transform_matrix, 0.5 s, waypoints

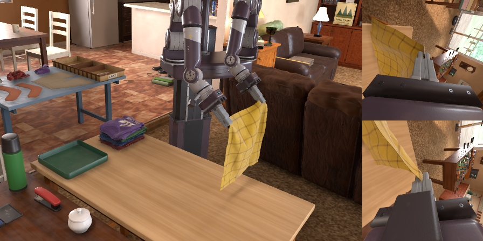R 556 -168 1184, 63 41 -67, 57 34 75, 5. L 400 87 1190, 64 38 -67, 57 35 74, 2. Base. Camera 1591 -795 1711, -84 36 -40, 37 93 5
right matrix: -0.529 0.573 0.626 0.556 0.848 0.339 0.406 -0.168 0.020 0.746 -0.666 1.184; gripper: 0.005
left matrix: -0.519 0.569 0.638 0.400 0.855 0.349 0.384 0.087 -0.004 0.745 -0.667 1.190; gripper: 0.002
base: 0.000 0.000 0.000

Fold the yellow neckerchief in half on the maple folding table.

right matrix: -0.536 0.571 0.622 0.554 0.844 0.344 0.412 -0.185 0.021 0.746 -0.666 1.180; gripper: 0.000
left matrix: -0.526 0.566 0.635 0.390 0.850 0.354 0.389 0.080 -0.004 0.744 -0.668 1.185; gripper: 0.000
